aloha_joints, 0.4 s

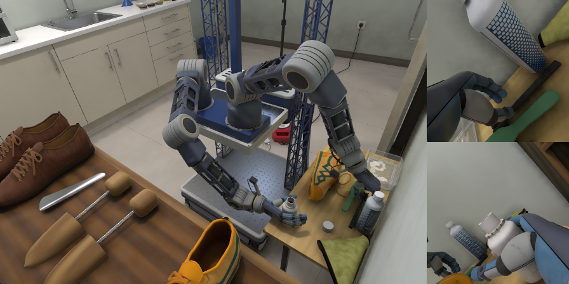R joints -31 95 40 80 -69 -59 83, 394 480 63, -70 70 13, 71 71 2, 73, tips 12 -4 104, 18 82 105, 3 81 105, -11 82 102. L joints 62 55 -32 120 151 32 -132, 221 634 43, 0 0 -100, 1 -100 0, 16, tips 13 -25 105, 20 -54 105, 5 -54 105, -8 -34 55. Torso joints 390. Camera 961 663 787, -57 -54 -61, -64 77 -9
[1.083, 0.960, -0.558, 2.100, 2.627, 0.563, -2.306, 0.20, 0.013, -0.025, 0.105, 0.020, -0.054, 0.105, 0.005, -0.054, 0.105, -0.008, -0.034, 0.055, -0.549, 1.660, 0.690, 1.399, -1.210, -1.026, 1.449, 0.90, 0.012, -0.004, 0.104, 0.018, 0.082, 0.105, 0.003, 0.081, 0.105, -0.011, 0.082, 0.102, 0.390]

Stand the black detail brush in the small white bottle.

[1.072, 1.035, -0.561, 2.069, 2.669, 0.593, -2.295, 0.21, 0.013, -0.025, 0.105, 0.020, -0.054, 0.106, 0.005, -0.054, 0.105, -0.008, -0.034, 0.055, -0.464, 1.632, 0.645, 1.446, -1.276, -1.060, 1.495, 0.95, 0.012, -0.005, 0.104, 0.018, 0.084, 0.105, 0.003, 0.083, 0.105, -0.011, 0.084, 0.102, 0.390]
